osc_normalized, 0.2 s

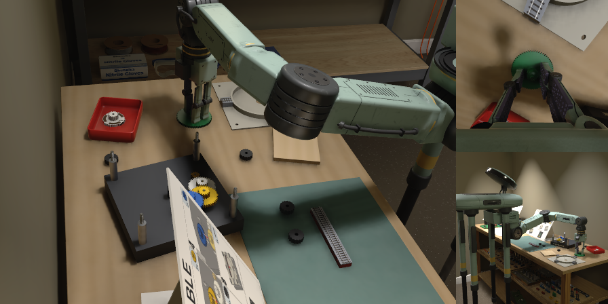R 657 -299 25, 0 0 -100, -45 89 0, 30. Base. Camera 880 662 703, -24 -74 -63, -96 25 7

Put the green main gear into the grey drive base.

[0.000, 0.000, 0.000, 0.000, 0.000, 0.000, 1.00, 0.000, 0.000, 0.000]
